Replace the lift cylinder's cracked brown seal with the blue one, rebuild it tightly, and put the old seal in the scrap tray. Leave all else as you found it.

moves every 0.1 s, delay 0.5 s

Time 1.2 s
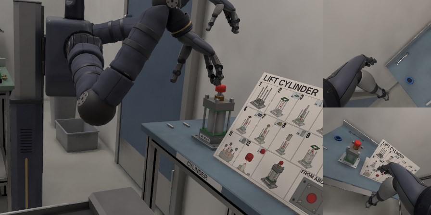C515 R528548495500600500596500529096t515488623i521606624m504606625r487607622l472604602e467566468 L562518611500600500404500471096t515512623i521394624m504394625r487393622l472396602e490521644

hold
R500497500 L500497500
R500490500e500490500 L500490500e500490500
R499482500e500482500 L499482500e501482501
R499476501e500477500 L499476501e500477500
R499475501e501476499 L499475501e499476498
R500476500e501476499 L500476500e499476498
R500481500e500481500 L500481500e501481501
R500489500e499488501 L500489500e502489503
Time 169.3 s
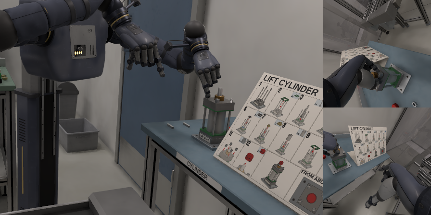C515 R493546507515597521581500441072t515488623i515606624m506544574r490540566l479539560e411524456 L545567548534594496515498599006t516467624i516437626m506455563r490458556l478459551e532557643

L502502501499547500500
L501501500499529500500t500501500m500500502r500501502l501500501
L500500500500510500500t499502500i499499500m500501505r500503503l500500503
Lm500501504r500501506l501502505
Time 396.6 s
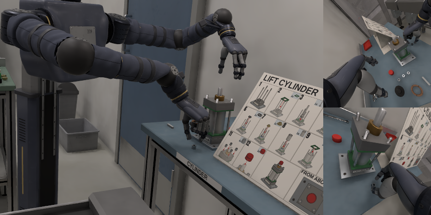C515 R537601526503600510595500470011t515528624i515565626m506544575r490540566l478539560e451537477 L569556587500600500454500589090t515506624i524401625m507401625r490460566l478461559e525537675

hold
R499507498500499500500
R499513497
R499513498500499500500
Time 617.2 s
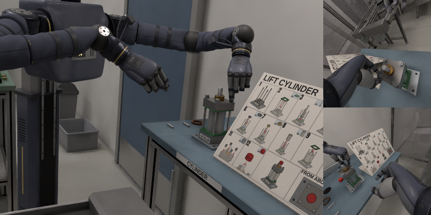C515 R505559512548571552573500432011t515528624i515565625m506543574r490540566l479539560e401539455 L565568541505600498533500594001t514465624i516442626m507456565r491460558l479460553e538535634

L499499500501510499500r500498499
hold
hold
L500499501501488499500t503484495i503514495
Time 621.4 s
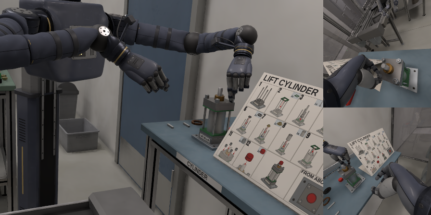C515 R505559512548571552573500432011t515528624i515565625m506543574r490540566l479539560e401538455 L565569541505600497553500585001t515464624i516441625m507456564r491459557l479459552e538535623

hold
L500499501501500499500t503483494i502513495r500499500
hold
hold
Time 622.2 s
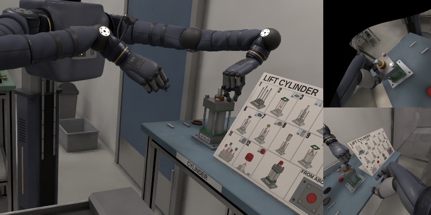C515 R505559512548571552573500432011t515528624i515565625m506543574r490540566l479539560e401538455 L565568541501600494593501536002t514465624i516442625m507455563r490458556l478458551e533529602

L500496501499449499500t500503500i499497500e508505557
L500499501499449500500e504500548
L500501500499450502500i500499500m500500501r500501501l500500501
L501501499500451505500t501501500i500499500m500501505r500502503l500502504
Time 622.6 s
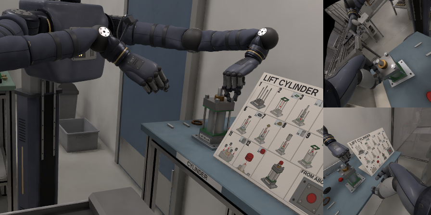C515 R505559512548571552573500432011t515528624i515565625m506543574r490540566l479539560e401539455 L565568540503600495586500551002t515466624i516442625m507455563r490457556l478458551e536531609

L501501499499452507500i500498500m500501504r500503505l500501503
L501501500498453508500t500501500m500501507r500501506l501502505
L501502501496453508500t500501500m500500504l500500503e500493506
L501503501495453507500m500499504r500500504l500500503
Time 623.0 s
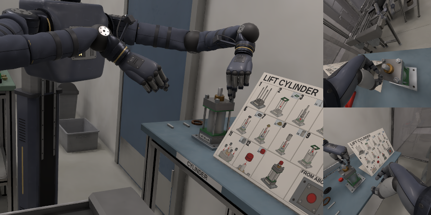C515 R505559512548571552573500432011t515528624i515565625m506543574r490540566l479539560e401539455 L565567541506600499531499595007t514469624i516439625m507455563r490457556l478458551e538534632

L501502501496466504500m500500502l500500502
L500501500498485502500m499500502r500500502
Lm499500502r500500502
Lm500500502l501500501
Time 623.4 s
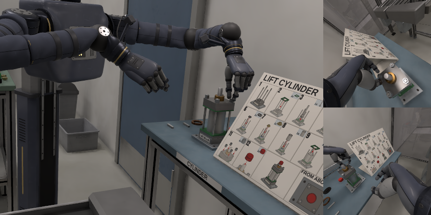C515 R505559512548571552573500432011t515528624i515565625m506543574r490540566l479539560e401539455 L565567541496600499460500592008t515470624i516437625m507456568r490460561l478460554e538532640

L500500500t500498500i499500500m500500502l501501502
Lt500495500i500503501
hold
Lt500495500i500505500
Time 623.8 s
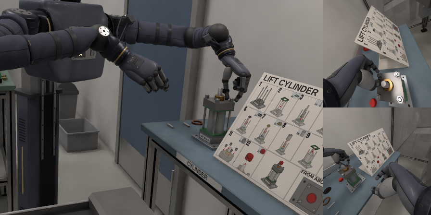C515 R505559512548571552573500432011t515528624i515565625m506543574r490540566l479539560e401539455 L565568541493599490422500563009t515470624i516437625m507456572r490460565l478460558e538531641

Lt500495500i501507500
Lt500499499i500503499
Lt501492497i502509497m500500499r500500498l500500499
Lt501486495i502515494m500500497r500500497l500500497
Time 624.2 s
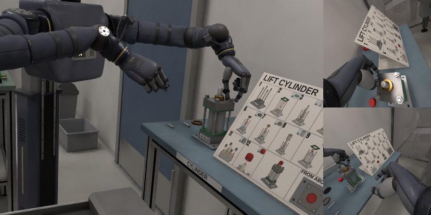C515 R505559512548571552573500432011t515528624i515565625m506543574r490540566l479539560e401539455 L565568541492599490422500563005t515467624i515438626m506456574r490460566l479461560e538531641

L500500500500501500500t502483494i503517493l501500497
L499500500502514498500m500500497r500500497
L499500499504532495500t502483494m500500497r500500497l501499497
L499500499504542494500m500500497
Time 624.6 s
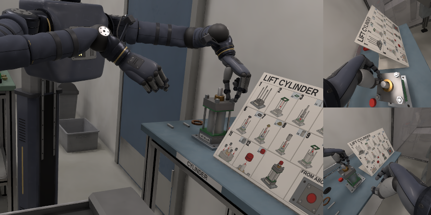C515 R505559512548571552573500432011t515528624i515565625m506543574r490540566l479539560e401539455 L565568541492599490422500563003t515466625i516440626m506456574r490460566l479461560e538531641

L498500500503544493500m500500497r500500497l500500498
L498500500502544492500m500500497r500500497l500500498
L498500501501544492500e500503491
L499500501499543494500m500500497r499499497l500499498
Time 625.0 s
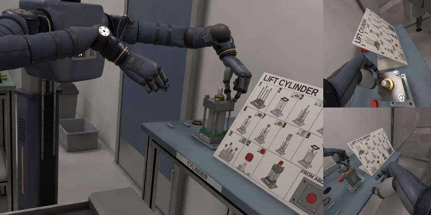C515 R505559512548571552573500432011t515528624i515565625m506543574r490540566l479539560e401539455 L565569541494600495439500579001t515464624i516442625m506456570r490460562l479461556e538531641

L499500501499543497500
L499500501499531499500
L499500500500513500500i503517494m500499497r500499499l500499499
hold
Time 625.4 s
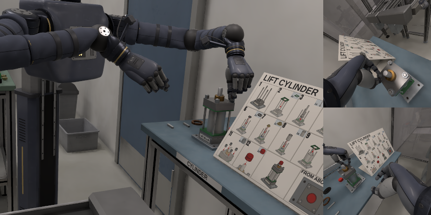C515 R505559512548571552573500432011t515528624i515565625m506543574r490540566l479539560e401539455 L565569541502600500492500600001t515464624i516442625m506456567r491460559l479460554e538533639

Lt499487496i503514496r500498499
Lt498492498i501509498r500499499
L500499500500495500500t499497499i500504499
L501498500500487499500t501500500i499499500m500500501r500501500
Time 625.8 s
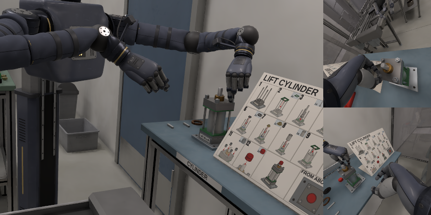C515 R505559512548571552573500432011t515528624i515565625m506543574r490540566l479539560e401539455 L565569541505600497542501591001t517464624i516441625m506455565r490459557l479459552e538535631

L502498500500474501500t502501500i500497500
L502497500501461503500t501502499i499497499e500491522
L501497500500454506500t500503499i499496499
L501497500498452507500t499504500i499496500m500500502r500500503l500501501
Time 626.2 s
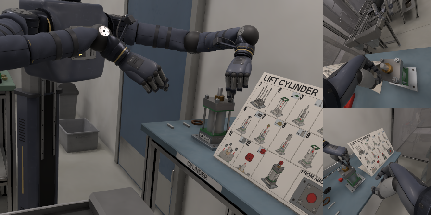C515 R505559512548571552573500432011t515528624i515565625m506543574r490540566l479539560e401539455 L564568541505600497541500591002t515465624i516442626m506455562r490458556l478458551e538535630

L500499500497452508500t499504500m500503505r500501503l500502505
L500501500496451509500m500501504r500501507l500501504e499511502
L501500501495456507500m500501507e499518496
L501498501497474504500l500500502
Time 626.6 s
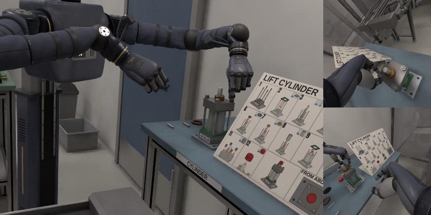C515 R505559512548571552573500432011t515528624i515565625m506543574r490540566l479539560e401539455 L565568541503600501497500600005t516467624i516439625m506454563r490459556l478458551e538533637

L500496500t500501501m500500505r500500502
Lr500500502
Lm500500502r500500502l501500502
hold
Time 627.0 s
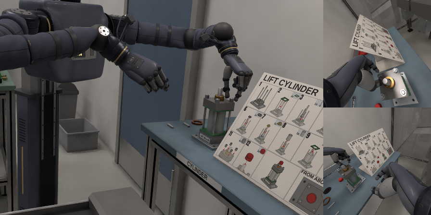C515 R505559512548571552573500432011t515528624i515565625m506543574r490540566l479539560e401538455 L565567541493599492427500568011t515471624i515435626m507456568r490460563l478460555e538534640

hold
L500496500l500500501
L500491500
L500489500l500501501
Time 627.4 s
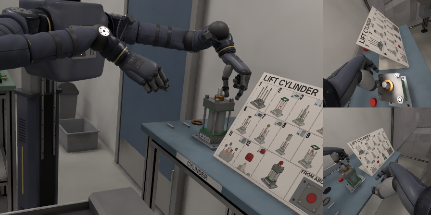C515 R505559512548571552573500432011t515528624i515565625m506543574r490540566l479539560e401538455 L565566541492599490422500563012t515472625i515435626m507457573r490460565l478460557e538535640

L499491500
L500494500
L500496500
hold
hold
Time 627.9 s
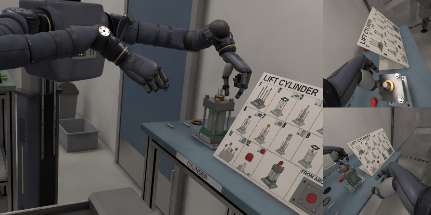C515 R505559512548571552573500432011t515528624i515565625m506543574r490540566l479539560e401538455 L565564541492599490422500563012t515472625i515435626m507457574r490460566l479460559e538533639

hold
Lt500501500i500498500m500500501
Lt499509502i500488502m499499512
Lt499523502i504474502m498488533
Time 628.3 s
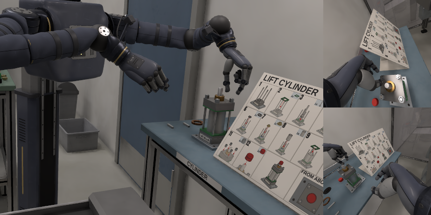C515 R505559512548571552573500432011t515528624i515565625m506543574r490540566l479539560e401538455 L565561541492599490422500563012t515472625i515435626m507457574r490460566l479461560e538533639

Lt500533499i507466499m497457547
Lt501531496i506475497m498443537
Li505485496m502457518
Li503494498m503475502
Lm502489499
hold
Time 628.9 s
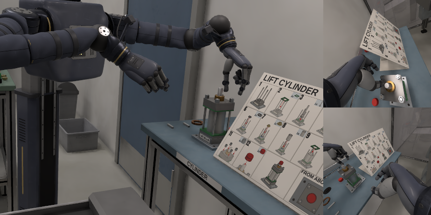C515 R505559512548571552573500432011t515528624i515565625m506543574r490540566l479539560e401538455 L565561541492599490422500563039t514487627i517415628m505452598r490460566l479461560e538533639

hold
hold
hold
hold
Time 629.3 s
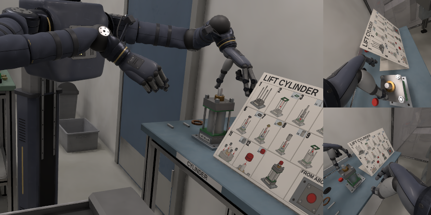C515 R505559512548571552573500432011t515528624i515565625m506543574r490540566l479539560e401538455 L565561541492599490422500563096t515512623i523398625m506398626r490460566l479461560e538533639

L501500502500501500500t500498501i501500500m500501500
L505502513501505499500t500485501i500508500m500510500
L510504526502509497500t500483501i500511500m500513500
L515506539502514496500i500510499m500512500
L518508547503518496500t500488500i500510499m500512500
L519510549503519496500t500488500i500512500m500512500
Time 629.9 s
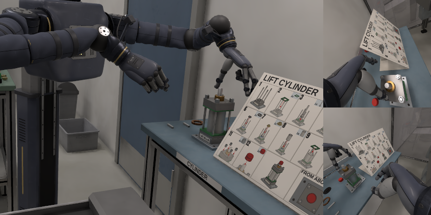C515 R505559512548571552573500432011t515528624i515565625m506543574r490540566l479539560e401538455 L565561541492599490422500563096t515512623i524397625m506394625r490460566l479461560e538533639

L518515546503517496500t500494500i500507500m500512500
L514528535503513497500t500496500i500506500m500505500e490505528
L509542522502509498500t500501500i500501500m500501500
L504551510t500495500i500503500m500501500
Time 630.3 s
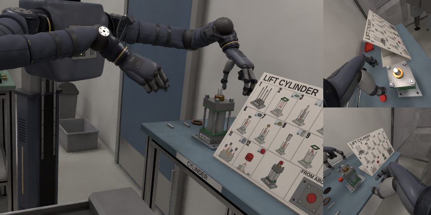C515 R505559512548571552573500432011t515528624i515565625m506543574r490540566l479539560e401538455 L570564554495600495434501575073t515496624i524409625m506407625r490460566l479461560e536534648

L501553502t500498500m500503500
L500546500t500496500i500503500
L500535500t500490499i500506500m500506499r500500498l500499498
L500522500t499500500i500501500m500501500r499500500l501500500
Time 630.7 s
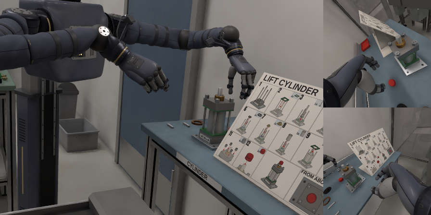C515 R505559512548571552573500432011t515528624i515565625m506543574r490540566l479539560e401539455 L576576572500600500454500589053t515487624i524419625m506419625r490460566l479461560e530537665

L499512500i500499500m500499500r500500501l500500501
hold
L500501500t500503500
hold
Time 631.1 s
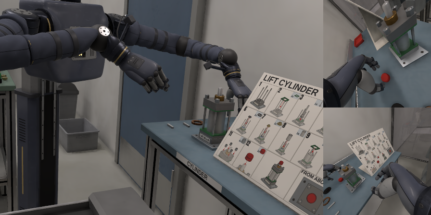C515 R505559512548571552573500432011t515528624i515565625m506543574r490540566l479539560e401539455 L577596573500600500454500589044t515482624i524423625m506423625r490460565l478461559e529544665

hold
hold
L501506499
L502513499
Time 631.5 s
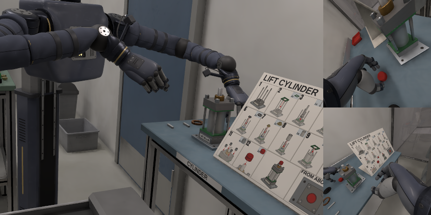C515 R505559512548571552573500432011t515528624i515565625m506543574r490540566l479539560e401539455 L577599573500600500454500589048t515485624i524422625m506422625r490460566l478461560e529545665

L501515499
L501512499
L500508500e501498499
L500505501e501498499
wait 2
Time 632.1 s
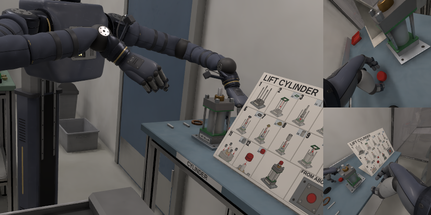C515 R505559512548571552573500432011t515528624i515565625m506543574r490540566l479539560e401539455 L577603573500600500454500589048t515485624i524422625m506422625r490460566l478461560e529547664

hold
Lt500495500i500505500m500505500
hold
Lt500495500i500505500
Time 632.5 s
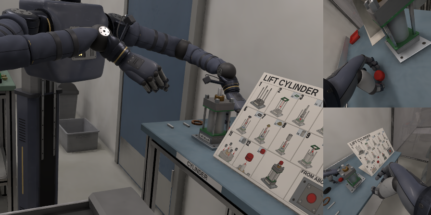C515 R505559512548571552573500432011t515528624i515565625m506543574r490540566l479539560e401539455 L577606573500600500454500589048t515485624i524422625m506422625r490460566l478461560e529547664

Lt500496500i500504500m500504500
Lt500496500i500504500m500504500
Lt500496500i500504500m500504500
Lt500496500i500504500m500504500
Lt500496500i500504500m500504500
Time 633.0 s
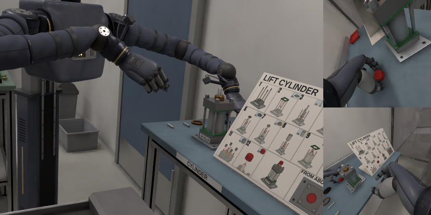C515 R505559512548571552573500432011t515528624i515565625m506543574r490540566l479539560e401539455 L577606573500600500454500589040t515481624i524426625m506426625r490460566l478461560e529547664

Lt500501500i500499500m500504500
Lt500499500i500501500m501500500
Lt501486497i499507498m500505498r500500498l501500498
Lt503473492i498513497m500510496r500500497
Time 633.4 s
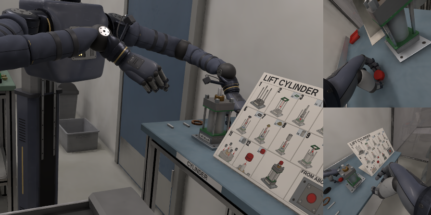C515 R505559512548571552573500432011t515528624i515565625m506543574r490540566l479539560e401539455 L577606573500600500454500589032t515477624i524430625m506430625r490460566l478461560e529547664

Lt502475493l501500497
Lt502476493i499513497m499512496r500500497l501500497
Lt502476492r500500497
Lr500500497l500500498
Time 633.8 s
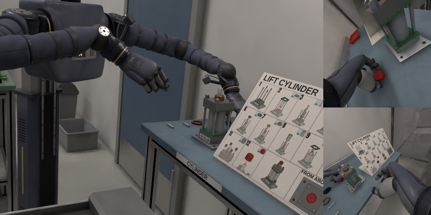C515 R505559512548571552573500432011t515528624i515565625m506543574r490540566l479539560e401539455 L577606573500600500454500589030t515477625i524432625m507432625r490460566l478461560e529547664

Lt503476492r500500497l500500498
hold
Lr500500497l500499498
L500493500
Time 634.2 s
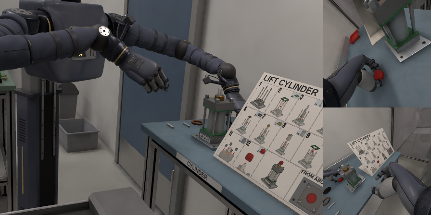C515 R505559512548571552573500432011t515528624i515565625m506543574r490540566l479539560e401539455 L577606573500600500454500589025t515474624i524434625m506433625r490460563l479461556e529547664

L500480500
L500466500r499499499l500499498
L500455500
L499450500
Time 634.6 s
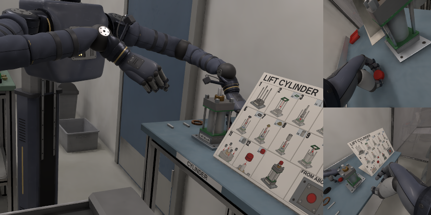C515 R505559512548571552573500432011t515528624i515565625m506543574r490540566l479539560e401539455 L577606573500600500454500589025t515473624i525434625m506433625r491460560l479461554e529547664

L500448500r500499499l500499499
L500448499
L499448499e504481496
L494452493i497512496r500498499e505481492
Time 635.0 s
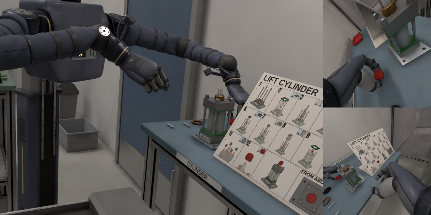C515 R505559512548571552573500432011t515528624i515565625m506543574r490540566l479539560e401539455 L577593573500600500454500589025t515473624i525434625m506433625r490460557l478459552e530543665

L486459483
L478470472
L472483465
L468491461t503477493
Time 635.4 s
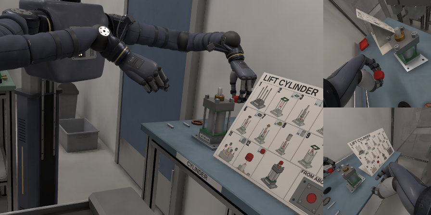C515 R505559512548571552573500432011t515528624i515565625m506543574r490540566l479539560e401539455 L577573573500600500454500589025t515473624i525434625m506433625r490459556l478458551e530538665

L467493461
L470495465e506493471
L476497472
L484501482
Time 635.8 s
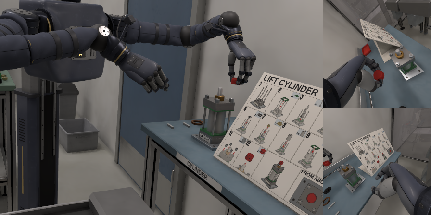C515 R505559512548571552573500432011t515528624i515565625m506543574r490540566l479539560e401539455 L569557562500600500454500589025t515473624i523433625m506433625r490457556l478458551e534531656

L493505492
L499506499
hold
Lt501477493m500511496
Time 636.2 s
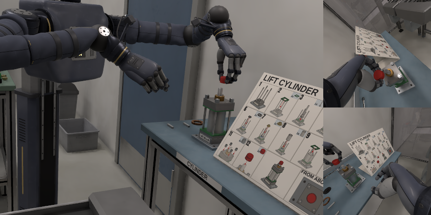C515 R505559512548571552573500432011t515528624i515565625m506543574r490540566l479539560e401539455 L558555547500600500454500589025t515474624i523434625m506434625r490457556l478458551e537529647

hold
hold
L500500500
hold
